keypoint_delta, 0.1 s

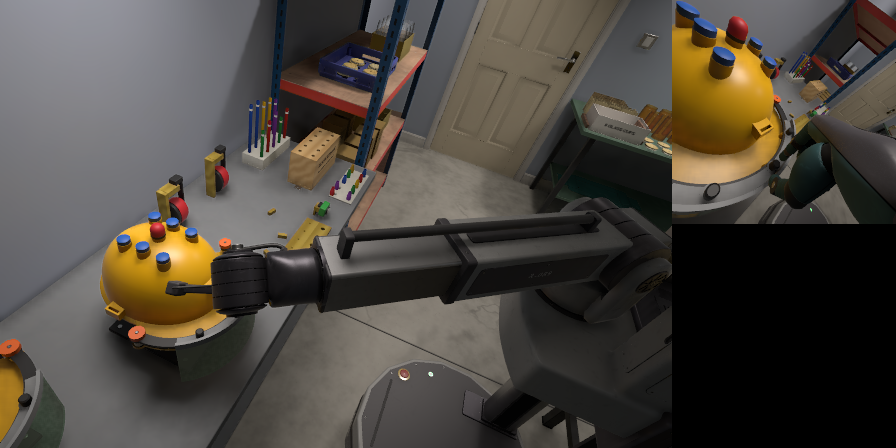R -73 576 417, -4 100 1, 2 -1 100, 8, tips 15 28 122, 15 66 123, 7 36 87, -9 32 78, -18 32 70. Base. Camera 782, 12 65 75, 98 -18 0

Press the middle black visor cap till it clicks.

R498501506499500501506501492t500500500i500500500m500500499r500499499l500500501 B500500500
